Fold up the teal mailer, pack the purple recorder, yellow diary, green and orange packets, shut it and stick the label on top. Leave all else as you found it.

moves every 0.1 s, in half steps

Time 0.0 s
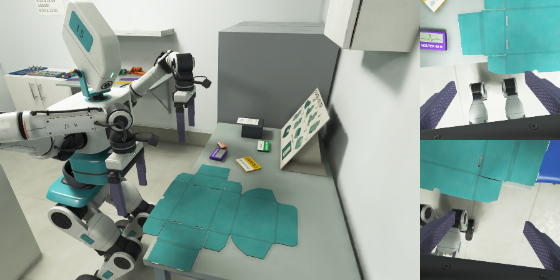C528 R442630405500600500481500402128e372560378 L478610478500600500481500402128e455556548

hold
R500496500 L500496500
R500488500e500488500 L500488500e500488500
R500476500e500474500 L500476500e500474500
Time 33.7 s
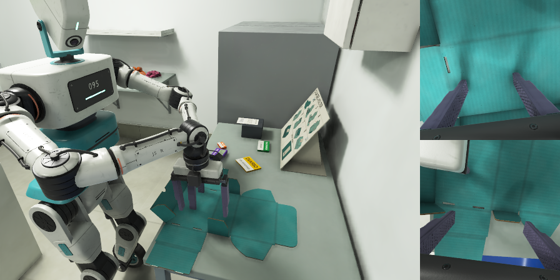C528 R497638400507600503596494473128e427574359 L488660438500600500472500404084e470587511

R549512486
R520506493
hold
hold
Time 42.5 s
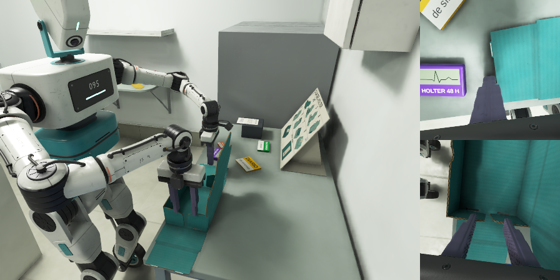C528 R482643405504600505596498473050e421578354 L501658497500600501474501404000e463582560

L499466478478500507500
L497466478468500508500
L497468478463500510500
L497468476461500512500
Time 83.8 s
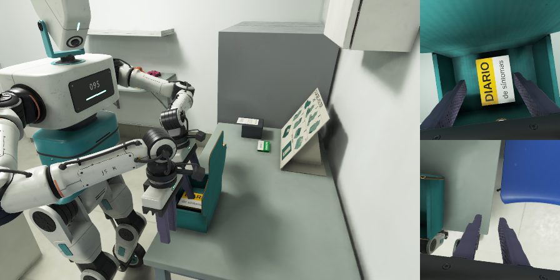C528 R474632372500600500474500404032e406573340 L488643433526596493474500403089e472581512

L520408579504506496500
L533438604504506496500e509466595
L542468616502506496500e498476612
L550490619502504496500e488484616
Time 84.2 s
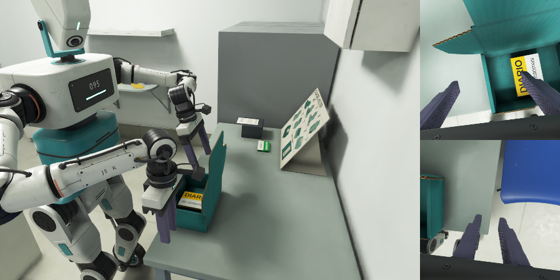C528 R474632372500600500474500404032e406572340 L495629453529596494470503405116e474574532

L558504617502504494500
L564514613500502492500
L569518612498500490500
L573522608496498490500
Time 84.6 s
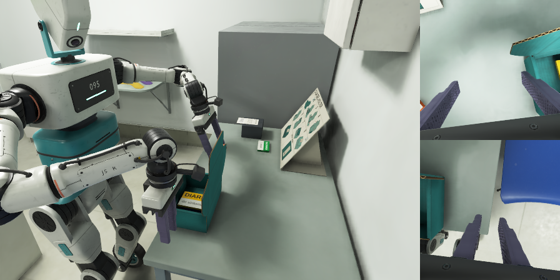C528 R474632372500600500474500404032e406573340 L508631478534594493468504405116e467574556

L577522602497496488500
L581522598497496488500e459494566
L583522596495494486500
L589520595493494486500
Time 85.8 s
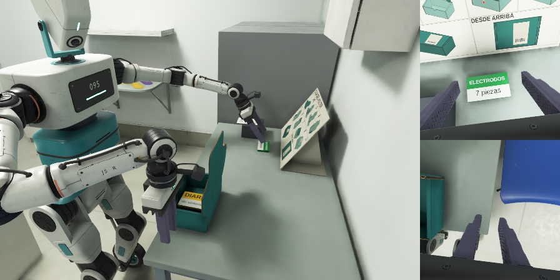C528 R474632372500600500474500404032e406572340 L569644539556582488478500402116e459577568

hold
L502498498
hold
L500504498
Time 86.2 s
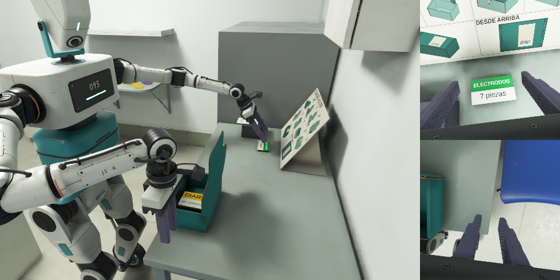C528 R474632372500600500474500404032e406572340 L570644539556582488478500402116e460578566

L500530496
L500558496
L500566498
L500554500
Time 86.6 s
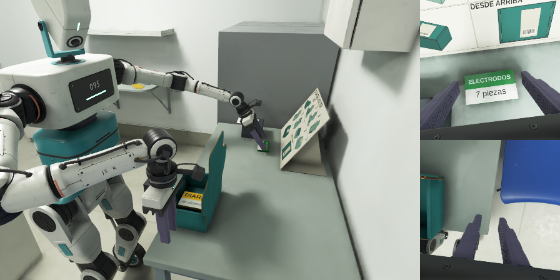C528 R474632372500600500474500404032e406573340 L570656539556582488478500402116e461582563

L500530500
hold
L500500500
L498500500500500500470
hold
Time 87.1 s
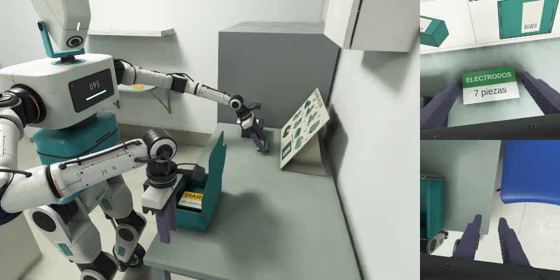C528 R474632372500600500474500404032e406573340 L570658539556582488478500402116e461584562

L500500500
hold
hold
hold
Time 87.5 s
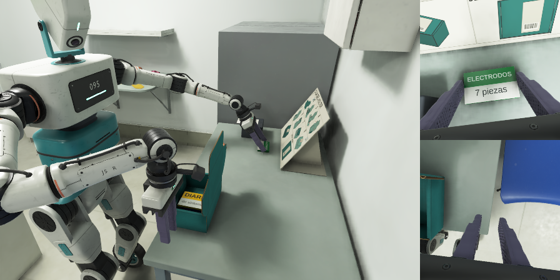C528 R474632372500600500474500404032e406573340 L570658539556582488478500402097e461584562

hold
hold
L475464483
L448432463
L424430450502500500500
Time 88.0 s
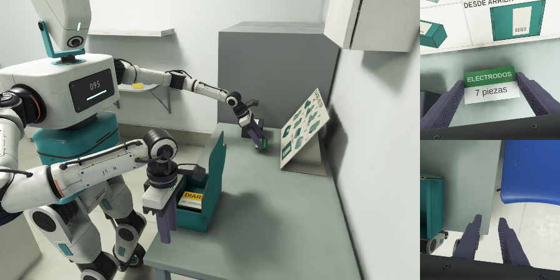C528 R474632372500600500474500404032e406572340 L565651535557582488479501402097e457580569

L411448438
L405464429e474476537
L403472427500500502500
L404474425502500502500
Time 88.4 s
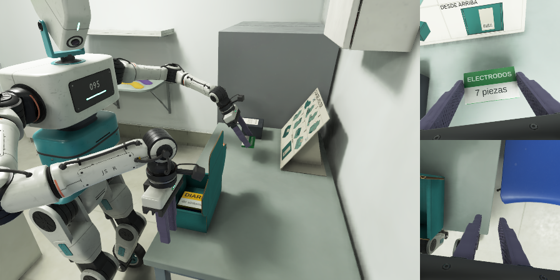C528 R474632372500600500474500404032e406573340 L547643522557582489479502402097e451575577

L404480421
L406482417
L408482415
L412482414e525506471
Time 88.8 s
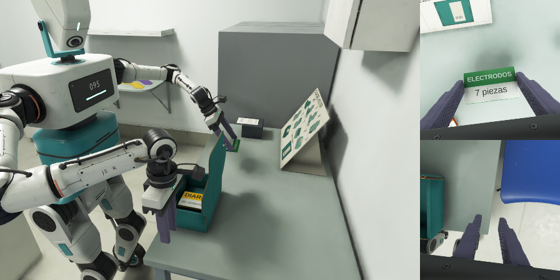C528 R474632372500600500474500404032e406573341 L524637503556582490479502402097e452576576

L416484410500502502500
L421486406
L423488404
L429488398500502500500
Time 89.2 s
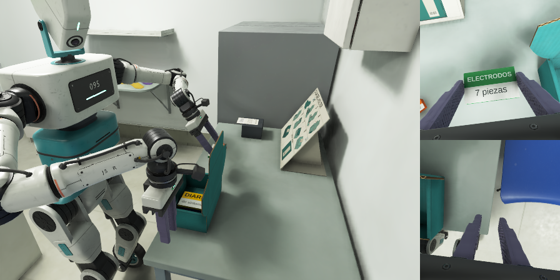C528 R474632372500600500474500404032e406572341 L507634483556582489478502402097e460580565

L437490395498504500500e547518404
L445492391e543514394
L453494388498504500500e534516384
L462498382e524518377
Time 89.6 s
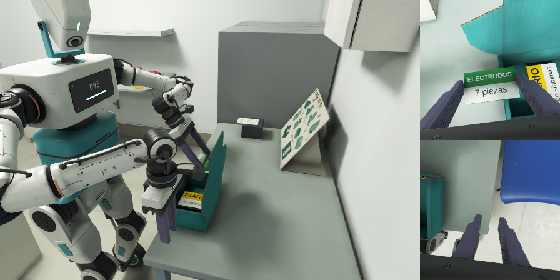C528 R474632372500600500474500404032e406572341 L496632462556582488476501403097e469584542

L470504378498504500500e514514379
L480510379e504510382
L488512385e493508390
L494508424e493502432
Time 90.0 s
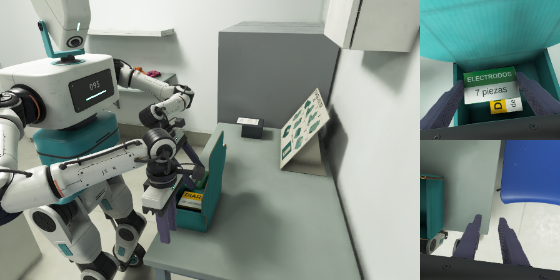C528 R474632372500600500474500404032e406573341 L490634433556582487475501403097e470587515

hold
L502500498
hold
L500504500
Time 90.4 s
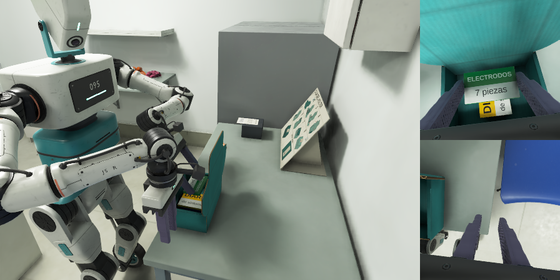C528 R474632372500600500474500404032e406573341 L489634430556582486474501403097e470587512

L500522500
L502544502
L502556502
L500556500
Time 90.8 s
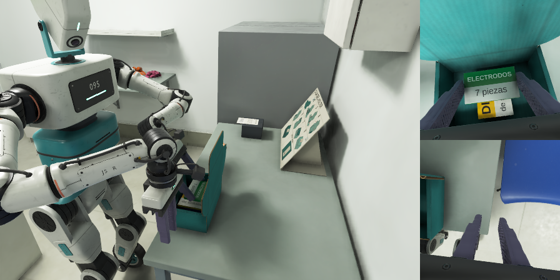C528 R474632372500600500474500404032e406573340 L490642430556582486474501403097e469591513

L500548500
L500538500498500500517
L498524500
L500508500
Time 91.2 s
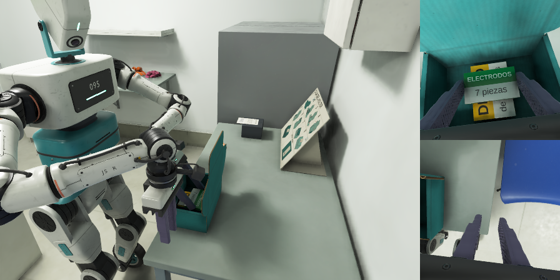C528 R474632372500600500474500404032e406573340 L490651430556582485474500403097e467595513

hold
hold
hold
hold
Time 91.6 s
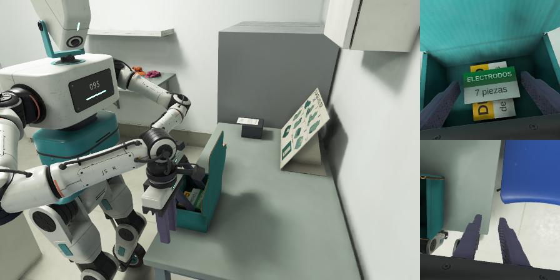C528 R474632372500600500474500404032e406573340 L489651430556582485474500403114e467595513

hold
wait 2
L503446512506508504500e517464511
L507398528512518509460e531434526
L511398561519530515460
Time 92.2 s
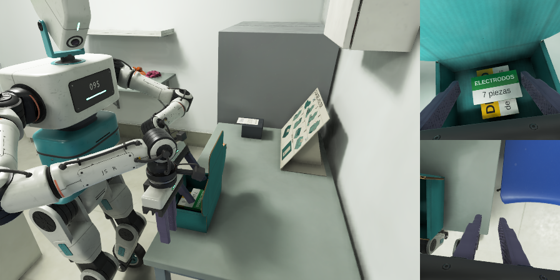C528 R474632372500600500474500404032e406572340 L490640432552584485468503405114e470588516

L517430595527538519460
L524462617529540519500
L526488625527538519500
L526506627523534521460
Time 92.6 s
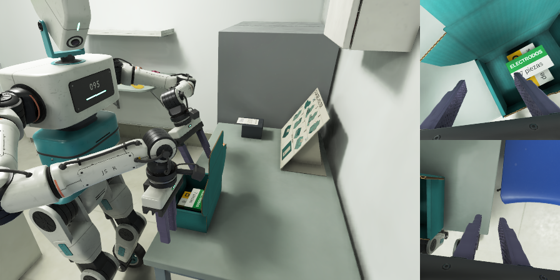C528 R474632372500600500474500404032e406573340 L495631456536593490442514420078e472578537

L528514630521532521478e475478605
L528518630517532519500e469476595
L528520626513530519500
L528522626511528519500
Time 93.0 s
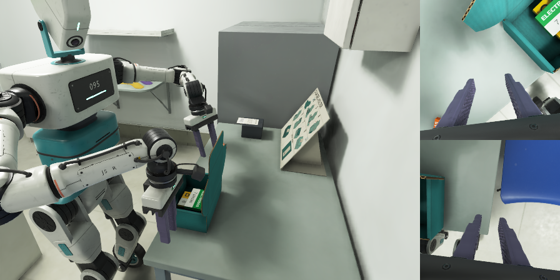C528 R474632372500600500474500404032e406572340 L501634484520598495422512438056e465574559

L530524626509528516500
L530526624507526514500
L532526624507524514500
L532526624507522512500
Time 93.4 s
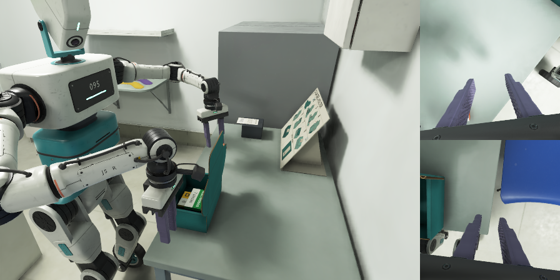C528 R473632372500600500474500404032e406572340 L507640511507600497411505455056e456573572

L532526624506520510500
L530528624504516508500e475490529
L528526616504512506500
L518516573
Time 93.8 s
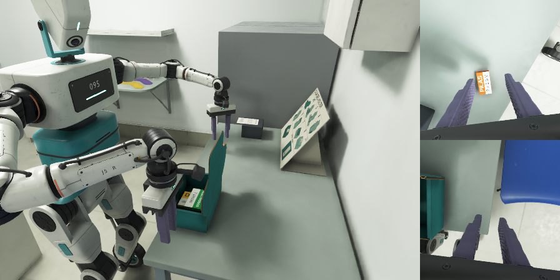C528 R474632372500600500474500404032e406572340 L513645534500600499406500466056e451571578

L507506524
hold
hold
hold
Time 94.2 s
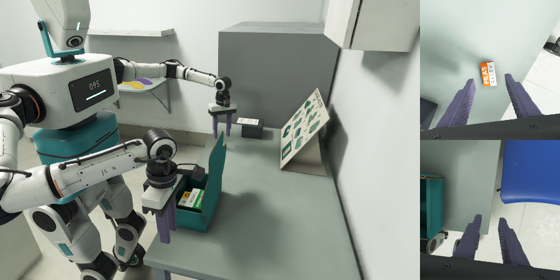C528 R473632372500600500474500404032e406572340 L515646541500600500406500467056e451571579

hold
L500500498
hold
hold
hold
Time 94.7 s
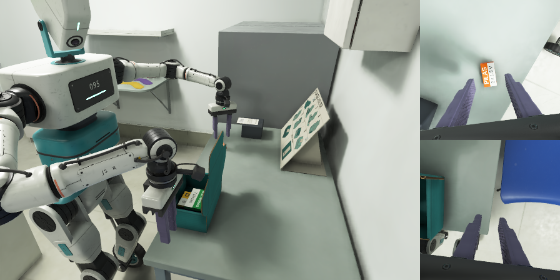C528 R474632372500600500474500404032e406572341 L515646540500600500406500467056e451571579

L500532500500502500500
L500562502500504500500
L498568504
L500552502
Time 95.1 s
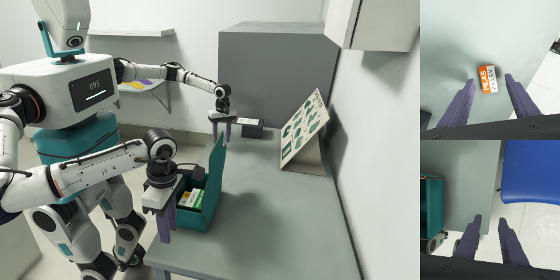C528 R474632372500600500474500404032e406572340 L515656541499600500405500469056e451575578

L500528500
L500510500
hold
L500500500500500500460
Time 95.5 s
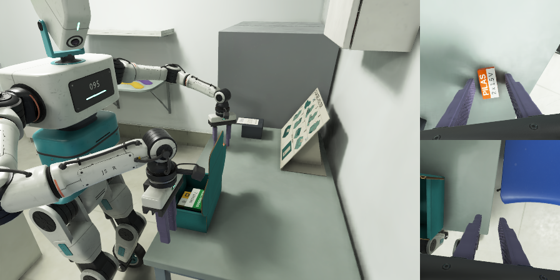C528 R474632372500600500474500404032e406572341 L515660541500600500405500469056e451576577

hold
hold
hold
hold
hold
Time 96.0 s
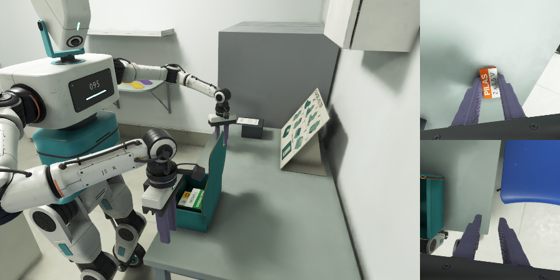C528 R474632372500600500474500404032e406572341 L515660541500600500405500469029e451576577

hold
hold
L490464465500494500500
L479434429500486500500
L473434407502474500500
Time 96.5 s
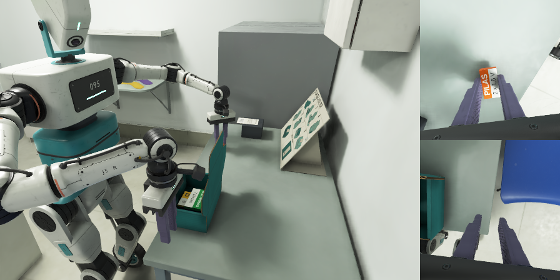C528 R474632372500600500474500404032e406572341 L513653533500600500407500464029e452575577

L469452394502462502500e532492468
L467462388502456502500e538498456
L466466386500454502500e541500448
L466468384500452502500
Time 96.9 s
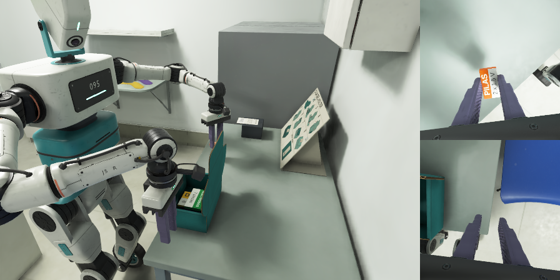C528 R474632372500600500474500404032e406572341 L506644510500600501422501437029e460574568

L468470384500452502500
L470472384500456500500
L468474386500460500500
L468478384498466500500e534498416
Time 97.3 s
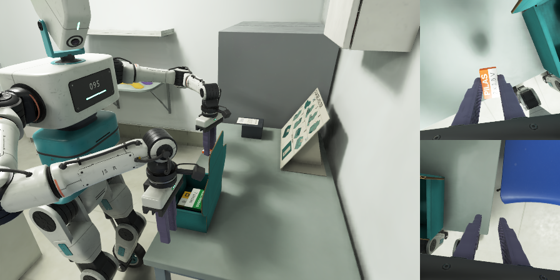C528 R474632372500600500474500404032e406572341 L500638487499600502444501417029e468575551

L470482382498472500500
L472488382498478498500
L472492382498482498500
L472498382498484498500
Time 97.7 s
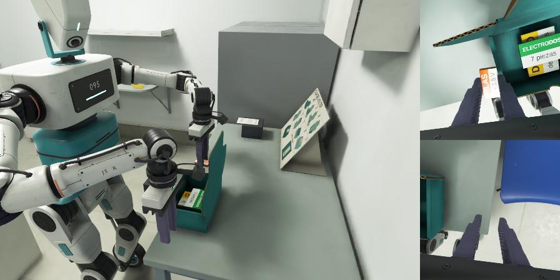C528 R474632372500600500474500404032e406573341 L492635459499600501463501407029e474575530

L476502381498486498500
L480508379498486498500e491498389
L482510387498488500500e485492397
L489506431498492498500
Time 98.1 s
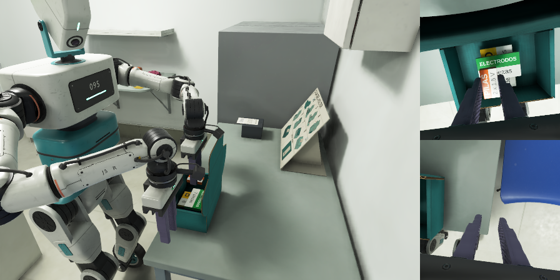C528 R474632372500600500474500404032e406573341 L487636433499600501473501404029e472575506

L497502478
hold
hold
hold
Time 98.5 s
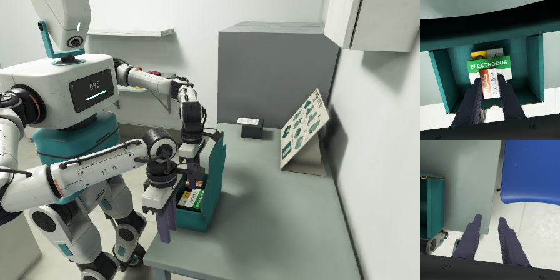C528 R474632372500600500474500404032e406573341 L487636430500600500475501403029e472574503

hold
L500538500
L500572500
L500568500
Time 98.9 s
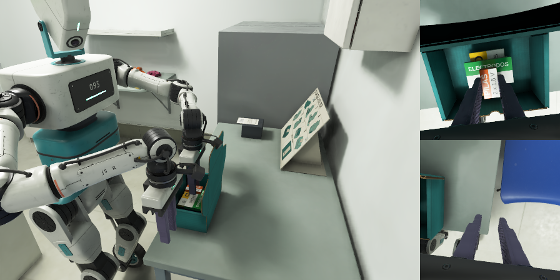C528 R474632372500600500474500404032e406573340 L487644430500600501474501403029e471578503

L502542500498500500515
L500520500
L500508502500500500500
hold
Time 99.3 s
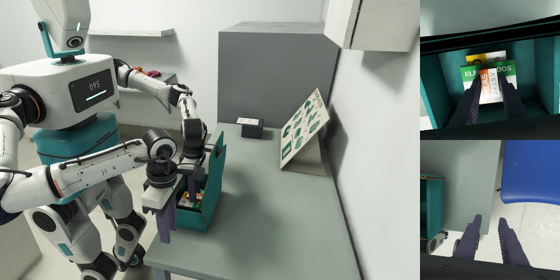C528 R474632372500600500474500404032e406573340 L487650430500600500474500403044e470582503

L500500500
hold
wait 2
L503456522500504496500
L508418546500508490492
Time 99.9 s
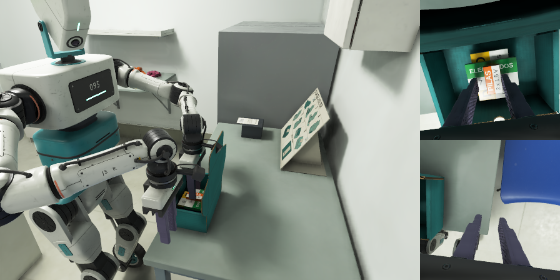C528 R474632372500600500474500404032e406573340 L487644433502600500472501404044e471580505

L518418575499520486500e524454581
L525438593501534484500e517462599
L533444602504546490500e509466599
L537444600508554500500
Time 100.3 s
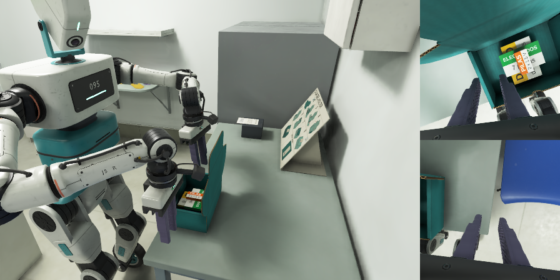C528 R474632372500600500474500404032e406572340 L493630453511599499447505415036e475572525

L539440596507554510500
L539436594505550516500
L535436596505542514500
L528442589504532510500
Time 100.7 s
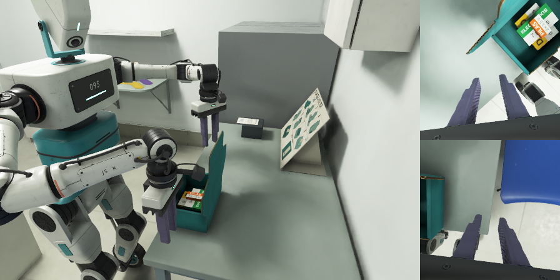C528 R474632372500600500474500404032e406573340 L500618471503600499423502436036e473565541

L513464557502518506500
L505488520
hold
hold
